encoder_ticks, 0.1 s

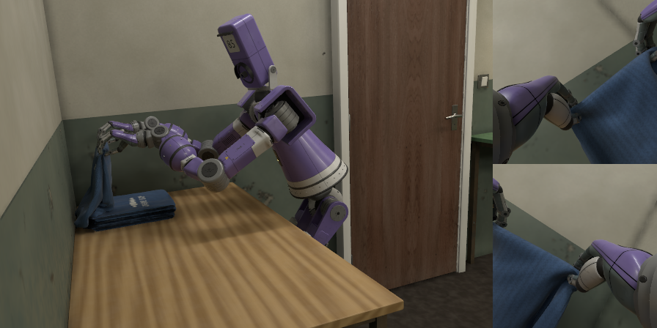R joints 72 20 -4 82 50 -42 -23, 742 -210 1107, 72 27 -63, 59 22 77, 2, tips 20 43 122, 20 61 126, 4 58 125, -12 54 121. L joints 79 11 -46 92 -19 -58 54, 709 1 1096, 78 -4 -63, -62 4 -78, 6, tips 16 -39 122, 21 -59 126, 4 -61 125, -13 -54 122. Torso joints 426. Base. Camera 442 1669 1361, -16 -96 -21, -98 17 -7
2862,2273,1999,2981,2614,1566,1790,2,20,43,122,20,61,126,4,58,125,-12,54,121,2947,2171,1519,3089,1829,1389,2661,6,16,-39,122,21,-59,126,4,-61,125,-13,-54,122,426,0,0,2048

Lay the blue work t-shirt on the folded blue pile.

2824,2283,2009,3026,2612,1559,1803,0,18,60,114,20,44,119,5,51,122,-12,54,122,2927,2181,1506,3127,1822,1365,2672,0,18,-58,114,20,-44,119,4,-54,122,-13,-54,122,425,0,0,2048
